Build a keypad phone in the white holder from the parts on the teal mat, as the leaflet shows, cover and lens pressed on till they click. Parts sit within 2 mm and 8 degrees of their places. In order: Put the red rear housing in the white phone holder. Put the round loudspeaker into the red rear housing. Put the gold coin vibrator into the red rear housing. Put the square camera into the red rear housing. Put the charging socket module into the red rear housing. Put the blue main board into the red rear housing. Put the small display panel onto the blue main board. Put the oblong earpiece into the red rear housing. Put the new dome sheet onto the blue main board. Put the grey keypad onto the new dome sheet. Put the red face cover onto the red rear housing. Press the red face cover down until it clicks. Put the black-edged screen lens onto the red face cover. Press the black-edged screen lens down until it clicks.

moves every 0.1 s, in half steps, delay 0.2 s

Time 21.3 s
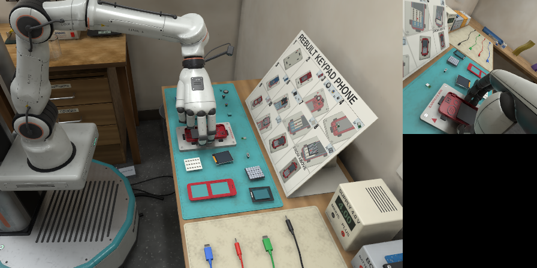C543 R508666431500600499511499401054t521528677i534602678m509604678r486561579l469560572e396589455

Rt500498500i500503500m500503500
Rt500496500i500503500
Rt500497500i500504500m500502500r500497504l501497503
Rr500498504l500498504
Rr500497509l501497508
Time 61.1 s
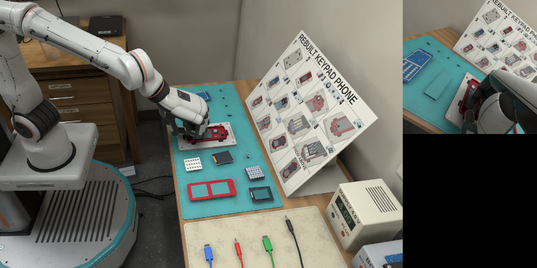C543 R497670430499600501599501513000t524554655i526576658m509562600r486557590l469556581e369585453

R500500500
hold
Rt501502499i500498498l501500499
Rt500501500i500499500l500500499
Rt500499500i500501500l500500501
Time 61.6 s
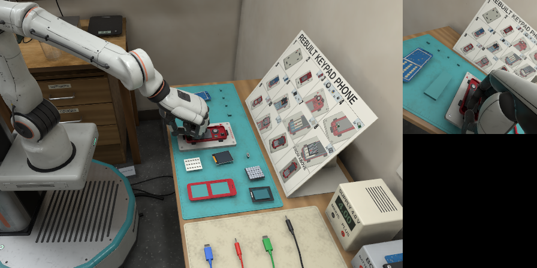C543 R497670430499600500599501513000t524554655i526576658m509562600r486557590l469556581e369585453

Rt500498500i500502500l500500501
Rt500497500i500503500
Rt500496500i499505500m500500501r500500501
Rt500494500i499507500m500500502l501500501
Ri499505499m500500503r500500503l501500502
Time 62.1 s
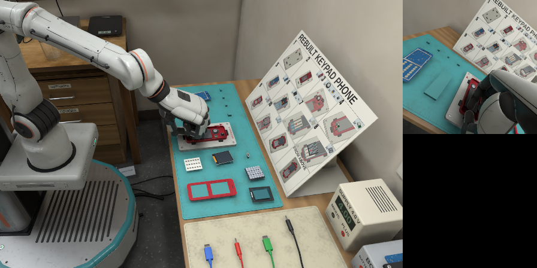C543 R497670430499600500599501513000t524552655i526579658m509562600r485557590l469556581e369585453

Rt501496500i500502499m499500503
Rt501499500m499500503r500500502l501499502
R498498500t500503500
R498490500498504500500t500504500r500500501
R498484500498510498500m500500501
